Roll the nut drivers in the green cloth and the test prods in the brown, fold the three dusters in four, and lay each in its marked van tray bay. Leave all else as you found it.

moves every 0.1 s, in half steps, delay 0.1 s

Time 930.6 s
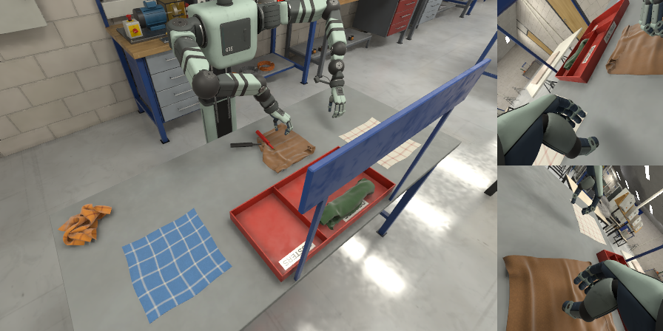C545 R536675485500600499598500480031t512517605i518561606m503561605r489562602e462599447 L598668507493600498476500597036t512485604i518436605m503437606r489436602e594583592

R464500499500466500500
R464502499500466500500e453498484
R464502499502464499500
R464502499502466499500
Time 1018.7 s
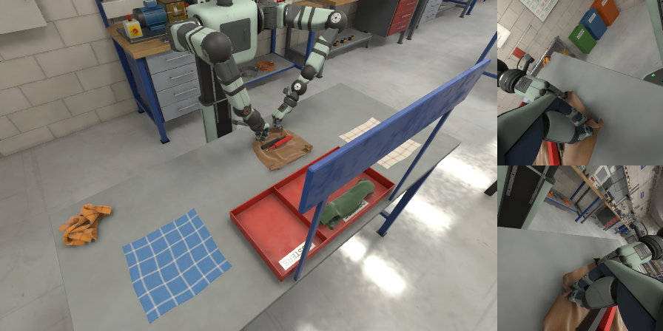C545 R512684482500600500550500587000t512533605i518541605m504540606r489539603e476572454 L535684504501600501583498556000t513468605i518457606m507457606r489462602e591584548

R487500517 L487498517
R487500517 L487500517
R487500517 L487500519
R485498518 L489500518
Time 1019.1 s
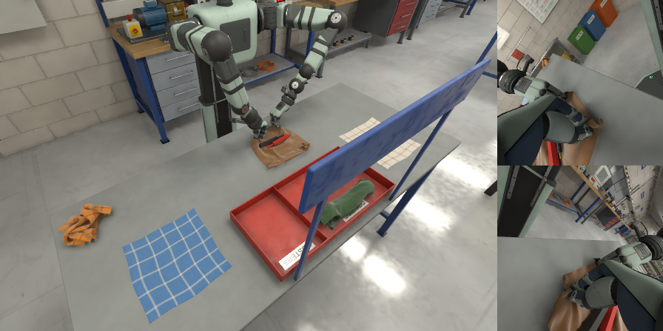C545 R510684485500600500550500587000t512533605i518541605m504540606r489539603e476572454 L532684507501600501583499556000t513468605i518457606m507457606r489462602e591584549

R487498517 L487500519
R487500517 L487500519
R487500517 L488498516
R492494509501500502500 L494492508
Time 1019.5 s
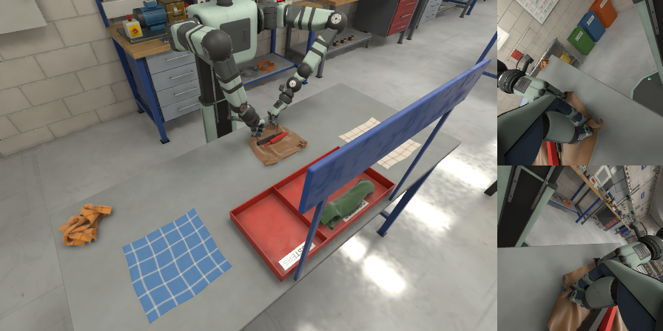C545 R507684489500600500550500587000t512533605i518541605m504540606r489539603e476571455 L530684511501600501583499556000t513468605i518457606m507457606r489462602e591585550

R498490501503500503500 L498488501503500501500
R499488498503500503500 L501486497505500503500
R499488498503500503500 L501486496505500503500
R499488498505500503500 L501486496
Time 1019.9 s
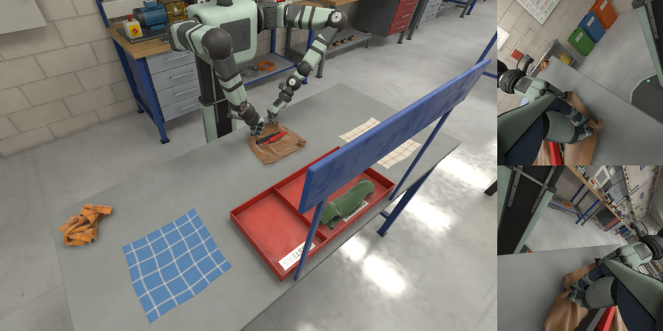C545 R507682489498600502550500587000t512533605i518541605m504540606r489539603e476570455 L530682512500600503583499555000t513468605i518457606m507457606r489462602e591583550

R499488498 L501488497503500503500
L500492500
L498496501502500499500
R498498501
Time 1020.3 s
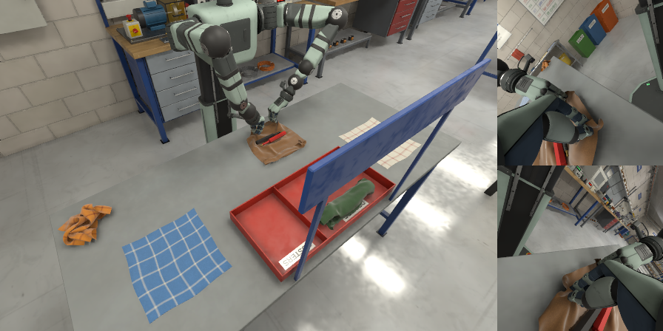C545 R507680489497600504550498587000t512533605i518541605m504540606r489539603e475568455 L530679511498600505583499556000t513468605i518457606m507457606r489462602e591581550

hold
hold
R501496497506506504500 L503494495503500503500
R504492494509510508500 L506490492508500506500
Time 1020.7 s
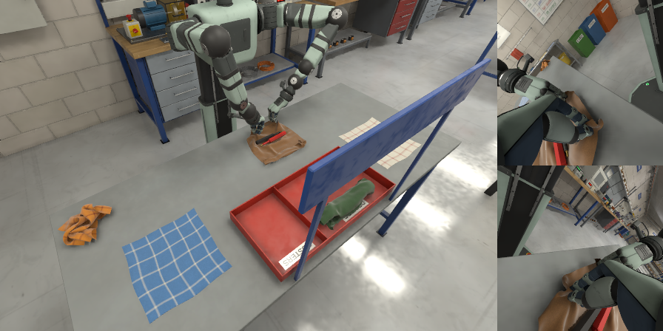C545 R507680489497600504550498587000t512533605i518541605m504540606r489539603e475568455 L530679511498600505583498556000t513468605i518457606m507457606r489462602e591581550

R504490492509512508500 L507488489511498507500
R504490492509512508500 L506486487511498507500
R504490492509512508500 L506486487509500508500
R504492492511512507500 L506486487509500508500
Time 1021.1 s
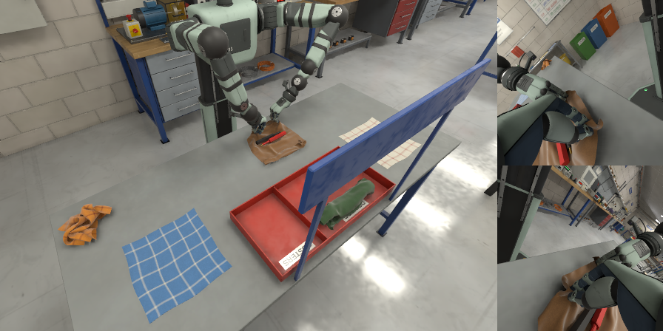C545 R508678487491599512558496581000t512533605i518541605m504540606r489539603e473569453 L532677508493599513583499556000t513468605i518457606m507457606r489462602e590578548

R504492494511512507500 L507488489509500508500e499500498
R504490494509512510500 L507488489511500509500
R506492492512510511500 L508490487513500508500
R507494489512508511500 L510492484514500510500
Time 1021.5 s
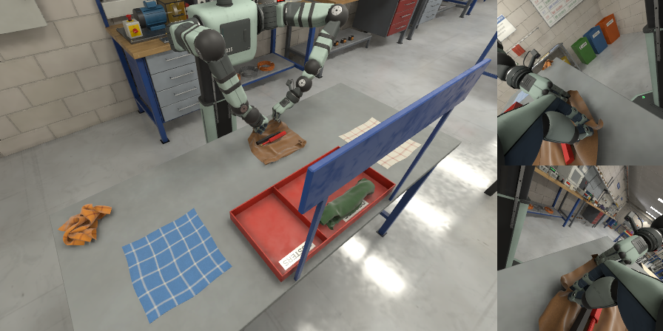C545 R509677486486597520565494576000t512534605i518541605m504540606r489539603e471570452 L533674506487597519583500556000t513468605i518457606m507457606r489462602e590578548

R503496491514508512500 L508494485516500510500
R504496492514508512500 L508494487516500510500
R506496492513508513500 L508494485516500510500
R505496490513508513500 L508496485516500510500
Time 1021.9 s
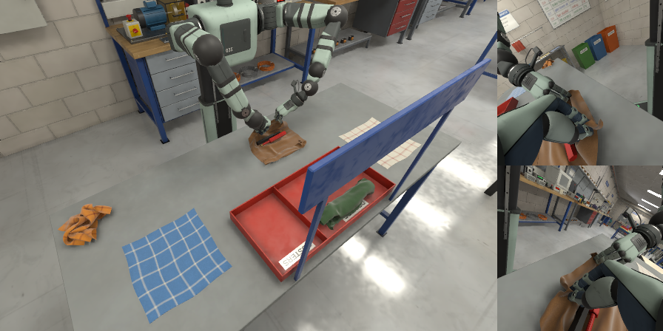C545 R511675484478592532570492571000t512534605i518541605m504540606r489539603e469574450 L536673503479592532583500556000t513468605i518457606m507457606r489462602e588579543

R503496491514508512500 L510496486516500510500
R504498492515508514500 L510496486516500510500
R504498492514506512500 L508498485516500510500
R504498492514502510500 L508500487514500510500
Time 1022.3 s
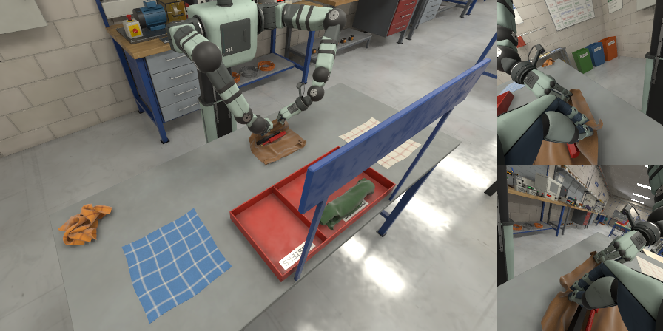C545 R512675482472587541575493566000t512534605i518541605m504540606r489539603e468578449 L538672500472587541583500556000t513468605i518457606m507457606r489462602e586580540

R504500492516500510500 L508500487514500512500
R506500492516500510500 L508502487516500512500
R504498492516500512500 L508502487516500510500
R504498492516500512500 L508502487516500510500
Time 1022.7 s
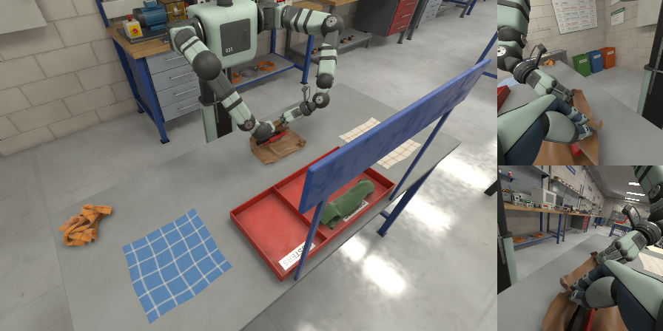C545 R514674480465578552576491564000t512534605i518541605m504540606r489538603e467588448 L540672496464578552583500556000t513468605i518457606m507457606r489462602e583586534

R504500492516500510500 L506502487516500510500
R504500492514500510500 L507504489516500510500
R503500495513500508500 L509504489513500508500
R503500497511500507500 L509506489511500507500
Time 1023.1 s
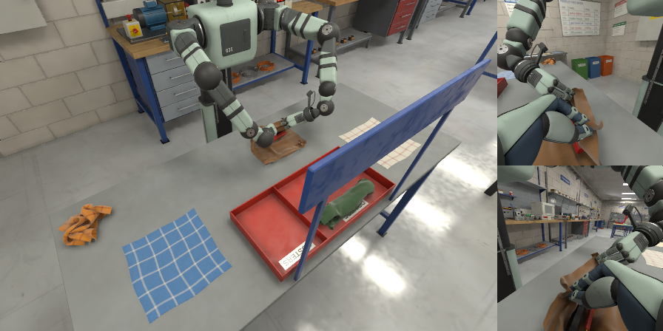C545 R514674479459569560577490564000t512534605i518541605m504540606r489538603e467594449 L541672494460569560583500556000t513468605i518457606m507457606r489462602e580590530

R503500495511500507500 L507508489511500507500
R503500495511500507500 L507508489511500507500
R503502495511500507500 L507508489511500507500
R503500497511500507500 L507506489508500506500
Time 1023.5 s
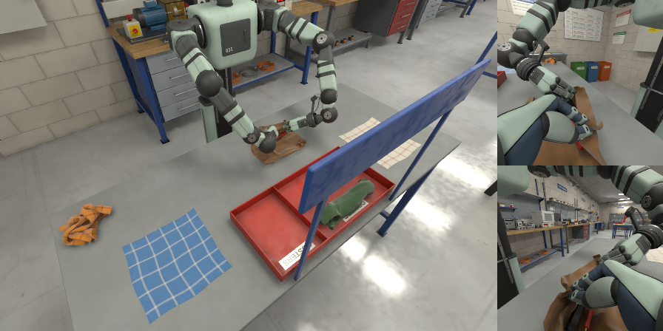C545 R515674477456561565577489563000t512534605i518541605m504540606r489538603e467601450 L543674491456561565583500556000t513468605i518457606m507457606r489462602e575597526

L503502495505500503500
R498498501
hold
hold
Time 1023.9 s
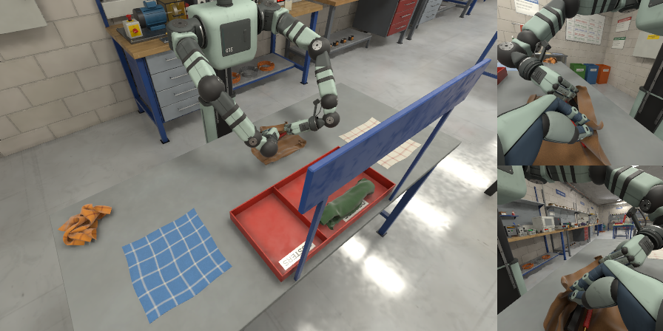C545 R516674477454557568577488562000t512534605i518541605m504540606r489538603e468605452 L544674489454557568583500556000t513468605i518457606m507457606r489462602e572601524

hold
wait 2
L499498504
hold
hold
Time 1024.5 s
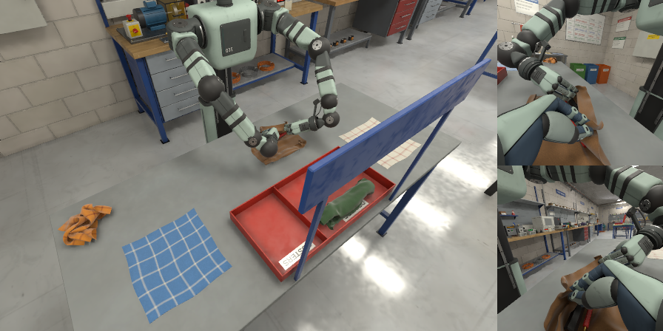C545 R516674477454557568578488562000t512534605i518541605m504540606r489538603e468605452 L545674489454557568583500556000t513468605i518457606m507457606r489462602e572601524

hold
R501498497497500499500 L500498500497500499500
R503498495495500497500 L501498497495500497500
R504498492494500496500 L503498495495500497500
R504498492494500496500 L503498495495500497500
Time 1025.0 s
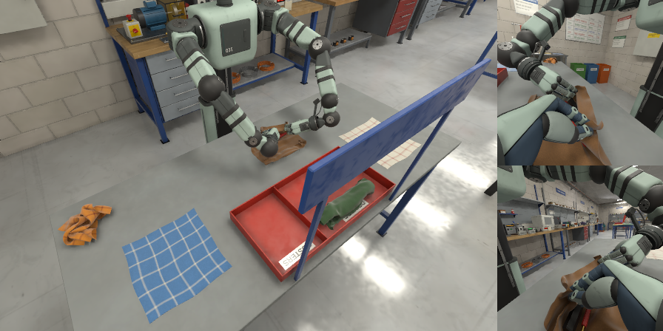C545 R517675476455559567577489562000t512534605i518541605m504540606r489538603e468605452 L545674489455559566583500556000t513468605i518457606m507457606r489462602e572600524

R506498492495500497500 L501498496495500497500
R506496494495500497500 L501498497494500496500
R504496494494500496500 L503498497494500496500
R504498492494500496500 L503498497497500497500
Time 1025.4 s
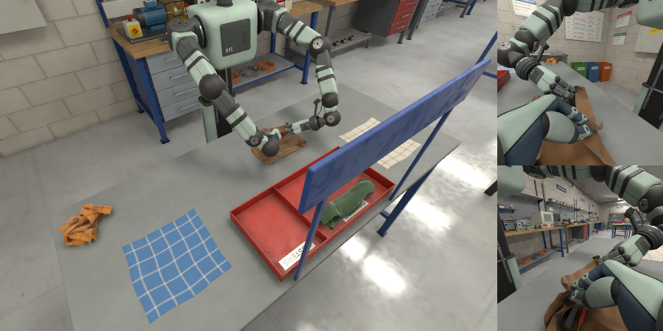C545 R519674473456563565577489563000t512534605i518541605m504540606r489538603e469604452 L546675487456563564583500556000t513468605i518457606m507457606r489462602e573599524

R504500492495500497500 L503498495497500497500
R504500492 L503500495495500497500
R504500492497500497500 L503500495495500497500
R504500492495500497500 L503502495497500497500
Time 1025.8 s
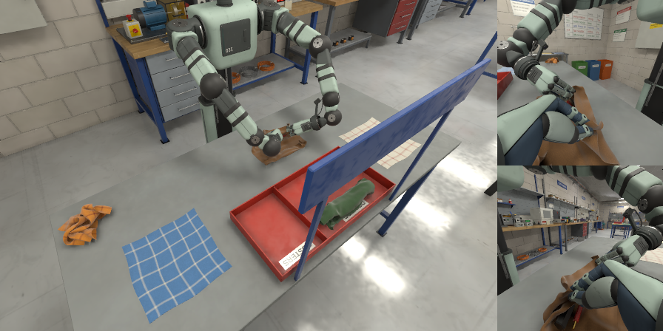C545 R520675471457565563577490563000t512534605i518541605m504540606r489538603e470604453 L547675486457565562583500556000t513468605i518457606m507457606r489462602e573599524

R504500492495500497500 L503500495497500497500
R504500492495500497500 L503500497497500497500
R504500492497500497500 L503500495495500497500
R504498492497500497500 L503500495495500497500
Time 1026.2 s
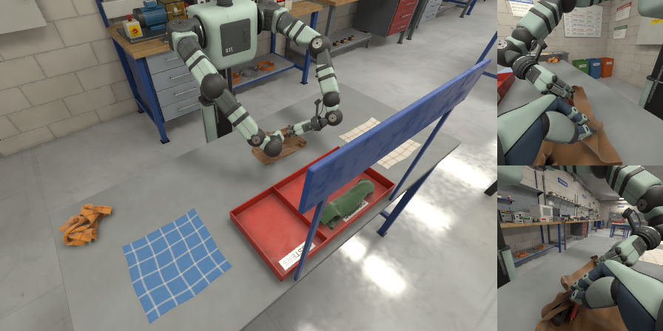C545 R521675469459568561577490563000t512534605i518541605m504540606r489538603e471604453 L548675484459568561583500556000t513468605i518457606m507457606r489462602e572599523

hold
hold
R499498503
hold
